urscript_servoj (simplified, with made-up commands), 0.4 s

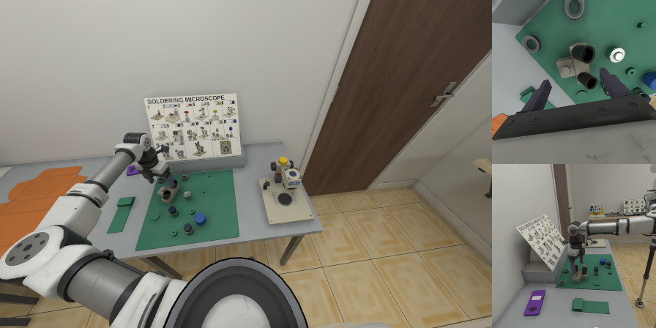R joints -72 87 92 82 93 87 10, 743 300 102, 0 0 -100, -35 -94 0, 92. Torso joints 635. Base. Camera 250 -11 678, 69 -9 -72, -13 -99 0
servoj([-1.2596, 1.5173, 1.6121, 1.4397, 1.6166, 1.5249, 0.1719])
rq_move(43)
set_torso([0.635])
set_base([0.000, 0.000, 0.0000])

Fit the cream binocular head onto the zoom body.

servoj([-1.2576, 1.4787, 1.6339, 1.4305, 1.6527, 1.4972, 0.1846])
set_torso([0.632])
set_base([0.000, 0.000, -0.0004])
